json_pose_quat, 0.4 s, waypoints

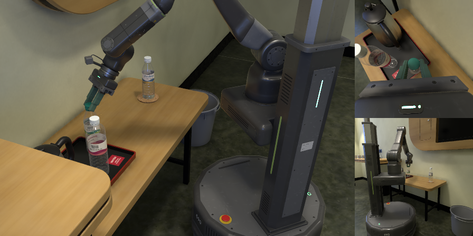R 197 632 704, -13 58 -80, 97 23 1, 30. Camera -1025 803 1408, 78 -32 -53, -37 -93 2
{"arm": {"position": [0.197, 0.632, 0.704], "rotation": [0.243, -0.590, -0.744, -0.199], "gripper": 0.030}}

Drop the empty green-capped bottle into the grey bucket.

{"arm": {"position": [0.197, 0.631, 0.736], "rotation": [0.243, -0.590, -0.744, -0.198], "gripper": 0.000}}
